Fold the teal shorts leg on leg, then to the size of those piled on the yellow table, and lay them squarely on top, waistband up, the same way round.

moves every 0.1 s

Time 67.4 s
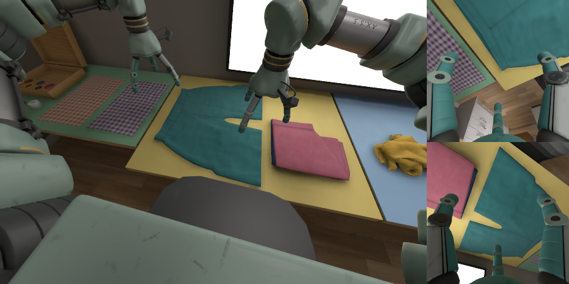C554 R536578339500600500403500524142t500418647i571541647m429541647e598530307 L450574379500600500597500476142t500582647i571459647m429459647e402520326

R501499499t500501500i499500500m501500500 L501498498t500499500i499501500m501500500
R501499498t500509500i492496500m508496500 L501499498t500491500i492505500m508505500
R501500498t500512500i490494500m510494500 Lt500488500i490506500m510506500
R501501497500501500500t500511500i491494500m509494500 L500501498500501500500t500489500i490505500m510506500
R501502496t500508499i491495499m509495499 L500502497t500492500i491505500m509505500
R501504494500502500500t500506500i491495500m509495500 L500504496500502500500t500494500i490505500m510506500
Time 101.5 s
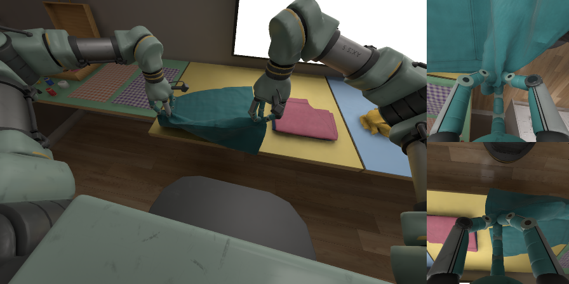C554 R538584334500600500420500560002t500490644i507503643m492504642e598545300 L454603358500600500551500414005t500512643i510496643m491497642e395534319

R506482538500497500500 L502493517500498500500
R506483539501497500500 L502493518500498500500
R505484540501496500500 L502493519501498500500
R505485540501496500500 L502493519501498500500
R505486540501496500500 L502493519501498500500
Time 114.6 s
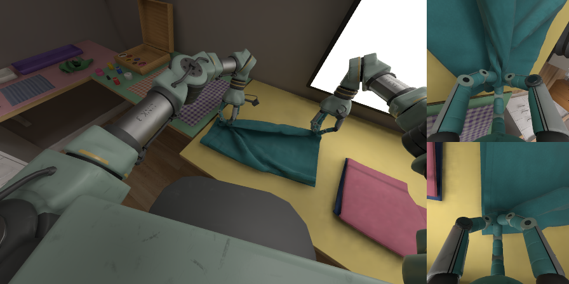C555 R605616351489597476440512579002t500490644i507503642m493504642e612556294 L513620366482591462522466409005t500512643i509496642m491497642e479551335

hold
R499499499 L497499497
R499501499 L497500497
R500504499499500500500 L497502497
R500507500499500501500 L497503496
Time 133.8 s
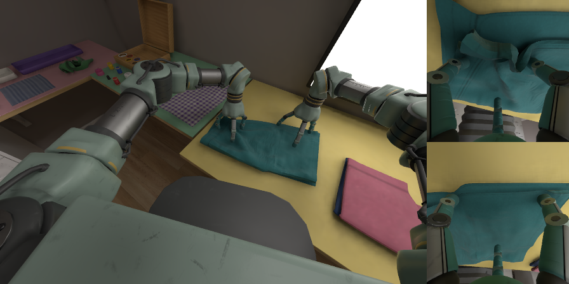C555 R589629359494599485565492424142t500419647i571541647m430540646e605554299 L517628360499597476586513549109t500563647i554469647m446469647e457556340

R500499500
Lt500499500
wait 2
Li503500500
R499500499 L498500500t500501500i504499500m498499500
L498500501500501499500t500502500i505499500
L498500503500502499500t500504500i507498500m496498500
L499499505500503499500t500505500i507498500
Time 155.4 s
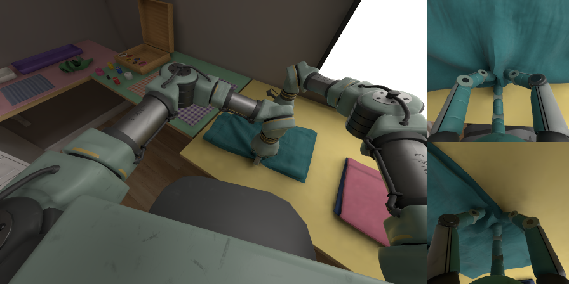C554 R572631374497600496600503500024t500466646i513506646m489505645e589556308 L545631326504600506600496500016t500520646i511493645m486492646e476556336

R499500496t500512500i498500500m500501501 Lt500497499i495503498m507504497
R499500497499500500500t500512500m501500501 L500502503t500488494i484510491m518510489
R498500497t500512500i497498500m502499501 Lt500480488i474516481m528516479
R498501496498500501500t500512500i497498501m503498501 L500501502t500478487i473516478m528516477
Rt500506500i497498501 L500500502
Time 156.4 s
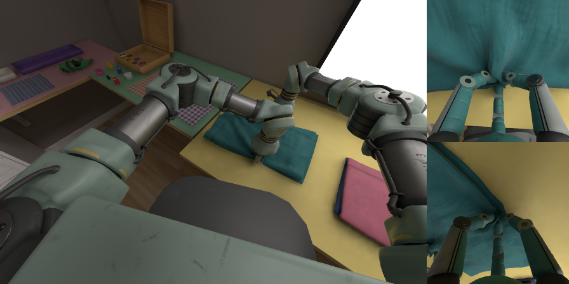C554 R572630372496600494600504500006t500484646i507504648m494504647e589556308 L546631328504600507600496500005t500514644i507496643m491496644e476556336

Ri493496499m505496499
Rt500503499i494497497m504497497
Rt500514494i481490487m517490488
Rt500523487i470484473m529484475
Rt500527484i466481467m533482469
R498501498t500526484i466481467
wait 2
R498500498
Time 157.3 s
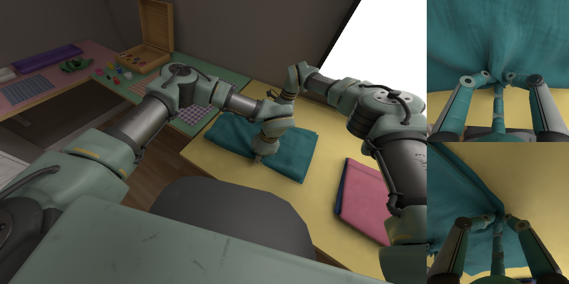C554 R572631372496600494600504500000t500486646i505502648m496502647e589556308 L546631328504600507600496500005t500514644i507496643m491496644e476556336

R498499498
R498497498
R498494498
R498492497
R498490497
R497490495
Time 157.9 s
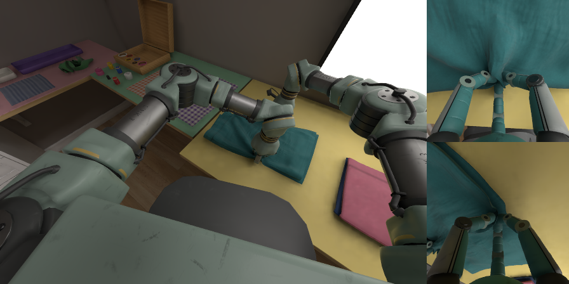C555 R569628372496600494600504500000t500486646i505502648m496502647e588554309 L544631328504600507600496500005t500514644i507496643m491496644e475556337

R496491493
R495492492
R495494491
R495495492
R496497493
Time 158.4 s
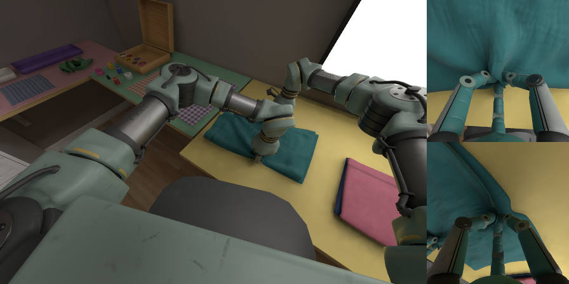C555 R568626370496600494600504500000t500486646i505502648m496502647e591552308 L544631328504600507600496500005t500514644i507496643m491496644e475556337

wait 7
R499499499
hold
hold
hold
Rt500519488i474486476m525486478
Rt500502496i496498492m503498493
R499498499t500487500i517510498m483510499
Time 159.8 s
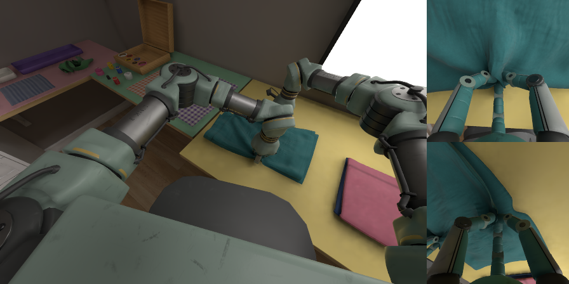C555 R568626369496600494600504500001t500486645i506503647m495503646e592551307 L544631328504600507600496500005t500514644i507496643m491496644e475556337

Rt500483502i521513500m478513501
Rt500482503i522513502m477513503
Rt500492501i511507501m488507501
Rt500499500m496502500
hold
Ri499499500
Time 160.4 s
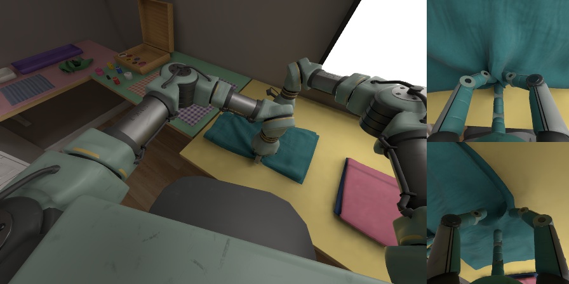C555 R568626370496600494600504500045t500470646i526515646m473515646e592551307 L544631328504600507600496500005t500514644i507496643m491496644e475556337

hold
R499499499
hold
R500499500
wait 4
R499498499
hold
Rt500497500i503502500m498501500
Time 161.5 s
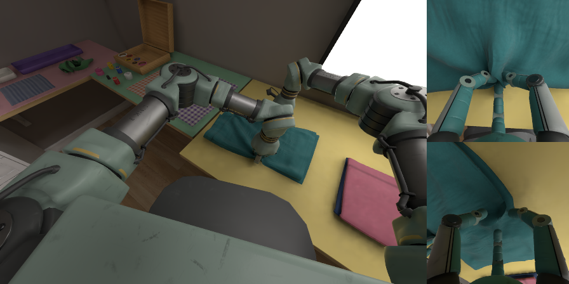C555 R568626370496600494600504500045t500470646i526515646m473515646e591551307 L544631328504600507600496500005t500514644i507496643m491496644e475556337

R500498500t500488500i510506500m491506500
R500498501500499500500t500483500i515509500m485509500
R501498503501498500500
R501499505501496499500
R502499508501495499500
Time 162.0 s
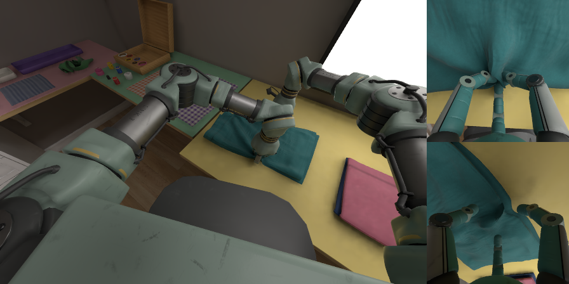C555 R568626371497600494600504503078t500453646i540523646m459524646e590551308 L544631328504600507600496500005t500514644i507496643m491496644e475556337

R502499510501494499500
R503499512502493499500
R503499512502493499500
R503499513502493499500
R503498513502493499500
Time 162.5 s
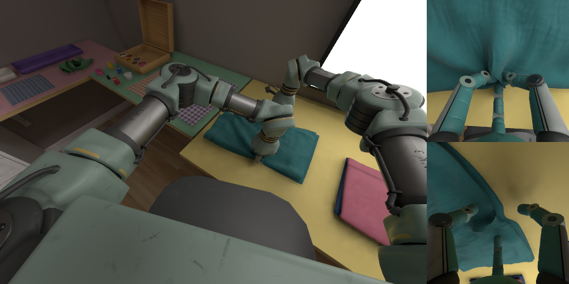C555 R570626376498600496599502511079t500453646i541524646m458524646e585553310 L544631328504600507600496500005t500514644i507496643m491496644e475556337

R502498513502493499500
R503498513503493499500
R502499511502493499500
R503499509502494499500
R501499506501495499500
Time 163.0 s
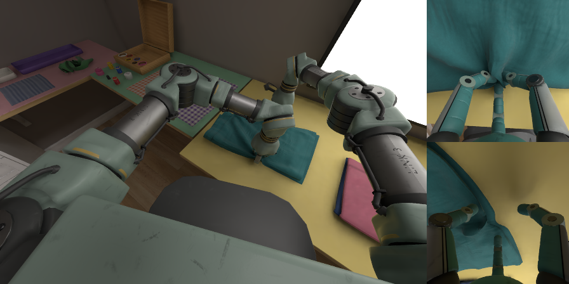C555 R571626382499600498598501520079t500453646i541524646m458524646e577555313 L544631328504600507600496500005t500514644i507496643m491496644e475556337

R501498504
R500499501
R500500499501499500500
R499504497
R499507496
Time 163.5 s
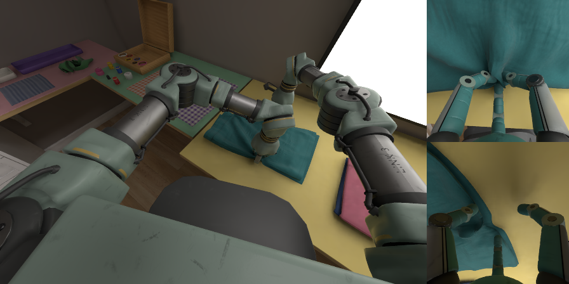C555 R572627383499600499597501523079t500453646i541524646m458524646e572556314 L544631328504600507600496500005t500514644i507496643m491496644e475556337

R499510496
R499511496
R499509496
R499507496
R499503496
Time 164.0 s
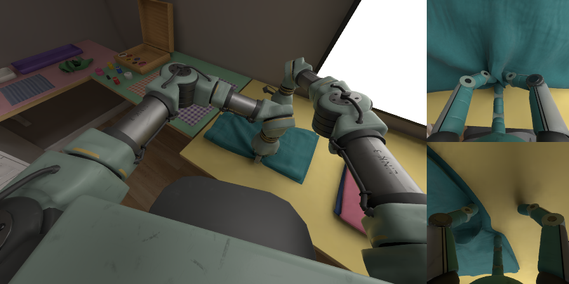C555 R572630384499600499597501523080t500452646i541524646m458524646e570559314 L544631328504600507600496500005t500514644i507496643m491496644e475556337

hold
Rt500499500m501500501
hold
hold
R499499497
R499496497
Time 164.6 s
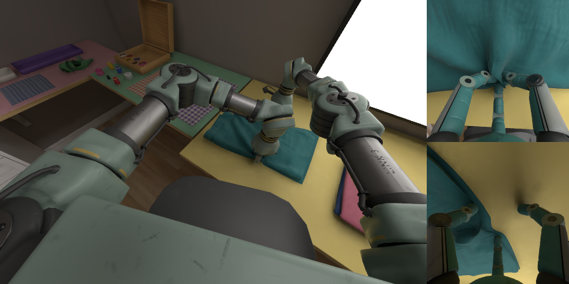C554 R574631383500600499598501522080t500452646i541524646m459524646e571560313 L546631328504600507600496500005t500514644i507496643m491496644e477557336

R500496498e485504502
Re481505502
R500499497
R500501496
R499503495
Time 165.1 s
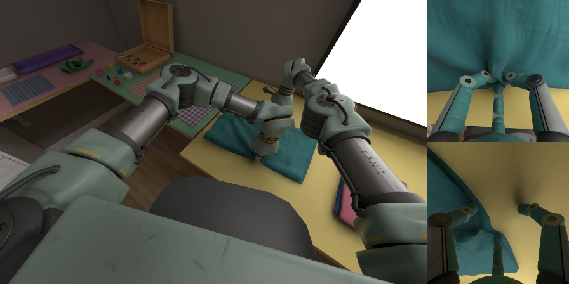C555 R572631384499600499597501523080t500452646i541524646m458524647e564561315 L544632328504600507600496500005t500514644i507496643m491496643e475556336

Re503503498
R499503495
Rm501500500
Rt500506499i493496499m507495499e504502499
Rt500513498i485491497m515491497
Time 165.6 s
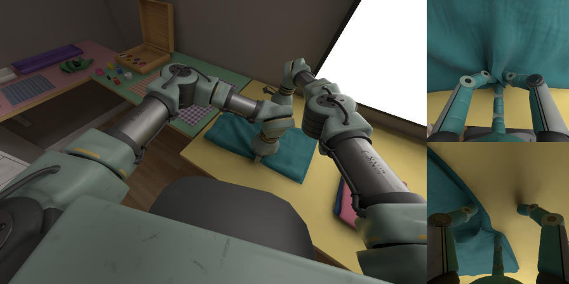C554 R574632383500600499597501522074t500454646i538522646m461523646e566562314 L546632328504600507600496500005t500514644i507496643m491496644e477557336

Rt500522496i474485493m526485493
R499501496t500525494i473484490m529483490e509500497
R500500495t500517497i483490495m518490495e511499498
Ri495497500m506496500e512499497
R499498494t500497502i505503504m495503504
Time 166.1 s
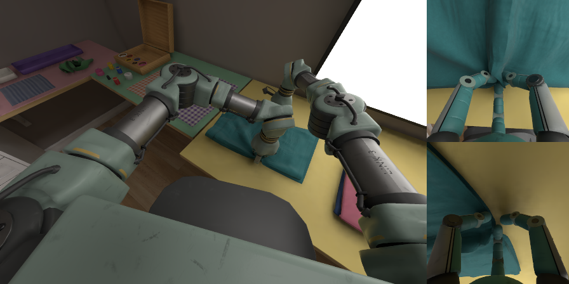C555 R572632384499600499597501523017t500478642i512507639m488507640e568561314 L544631328504600507600496500005t500514644i507496643m491496644e475556336

Rt500492503i512507506m488507506
Rt500485504i519511506m481511506
R498499494t500490504i513507505m487507505
Rt500489503i509505502m491505502
Rt500493503i502501501m498501501
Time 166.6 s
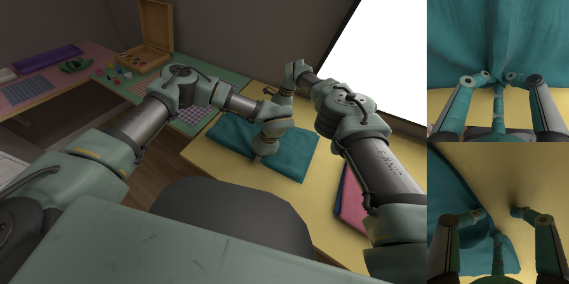C554 R574632382499600499598501522051t500467646i530517646m471517646e574560313 L546632328504600507600496500005t500514644i507496643m491496644e476557336

R498501494
Rt500499501i498499500m501499500
R498501494t500506499i491495498m509495498
Rt500514496i482490493m518490493
R498501495t500522492i474485487m527485487
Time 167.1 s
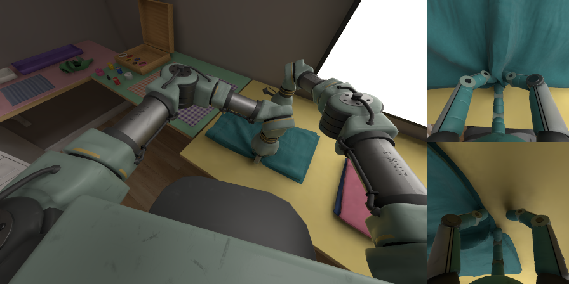C554 R573632381499600499598501522028t500475644i518510643m482510643e576560312 L546632328504600507600496500005t500514644i507496643m491496644e477557336

Rt500520492i477487488m523487488
R499499495t500493504i511506506m489506506
Rt500487507i516510510m483510510
R499498495
R498500495t500495502i503502502m497502502
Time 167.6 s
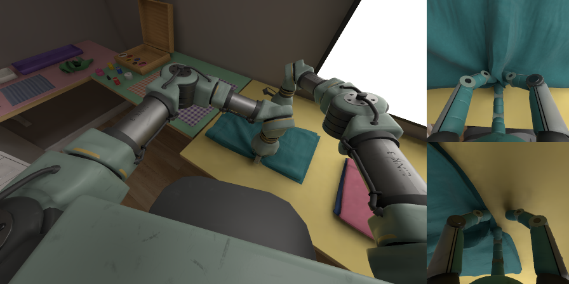C554 R573632381499600499598501522032t500477645i521512646m479512646e578559312 L546632328504600508600496500005t500514644i507496643m491496644e476557336

R497501495t500498502i500500501m499501501
Rt500468503i489494495m510494496
Rt500495498i460477484m540477484
R498501496499500500500t500498497i463479486m537479486
Rt500510495i472484488m528484488
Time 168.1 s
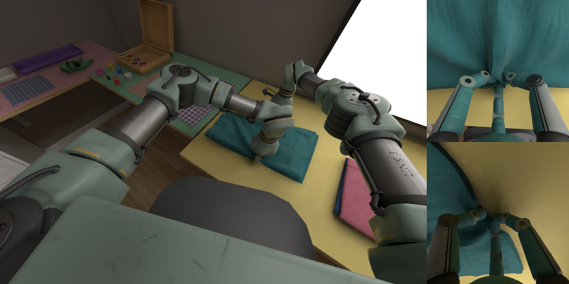C554 R573632380499600499597501522013t500469645i505497645m495497645e579559311 L546632328504600508600496500005t500514644i507496643m491496644e476557336

Rt500509502i516513502m484513502
Ri516518501m484518501
Rt500503503
Rt500500502
hold
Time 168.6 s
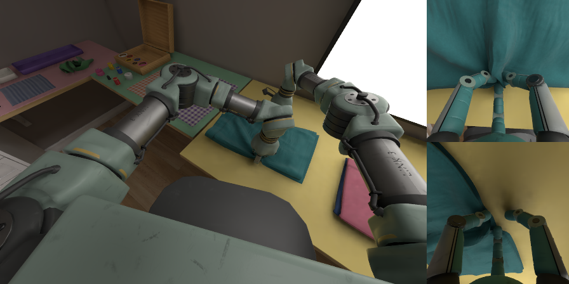C554 R573632380499600498598502522030t500477646i520512646m481511646e578559312 L546632328504600508600496500005t500514644i507496643m491496643e477557336

R499499497500500500500 L499499499
Rt500498501m498501500
hold
Rm499500500
hold
R499498497t500496501m499500500
R499494498
R499491498t500495501i501501500m499501500
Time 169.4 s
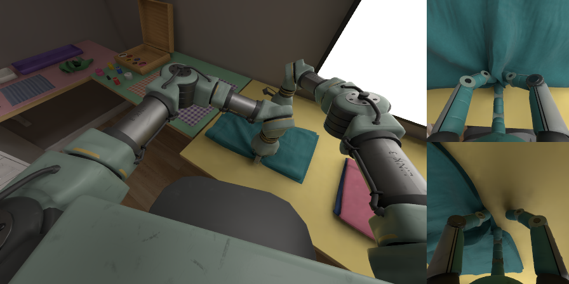C555 R571631381499600498597502522033t500476647i521512646m479512646e577558312 L544631328504600508600496500005t500514644i507496643m491496643e475556337

R499487498
R499487498t500493499i506504500m494504500
Rt500487499i513507500m487508500 L499498500
Rt500484499i516509500m484509500 L500497500
R499497497 L500494500
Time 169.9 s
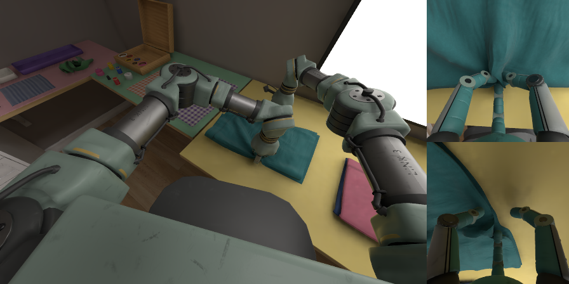C555 R571628381499600498597502522059t500461647i532518647m468519646e577556312 L544631328504600508600496500005t500514644i507496643m491496643e475556337

R499497497500501500500m493504500 L500492499
R500496497 L499488499
L499486499
R501496497501502499500 L499482500
R500496497 L500481500
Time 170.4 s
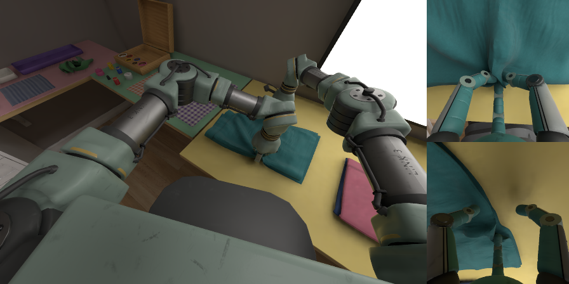C555 R571627381499600498598502522073t500455646i538522646m462522646e578556312 L544628328504600508600496500005t500514643i507496643m491496643e475553337

R500495498501502499500 L500479500
R500495498 L500479500
R501495498500502500500 L500479501
R500496497500502500500 L500479501
R500496497 L501479502
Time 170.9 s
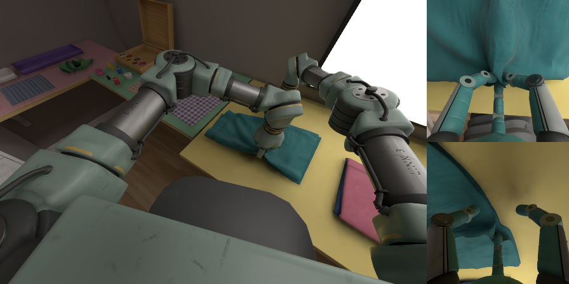C555 R572626382499600499598501519073t500455646i538522646m462522646e578555312 L545620329504600507600496500005t500514643i507496643m491497643e474548337

R500495497500502499500 L501479502
L501479502
R500495498501502499500 L502479503
R500496498 L502479504
R500496498501502500500 L502481504
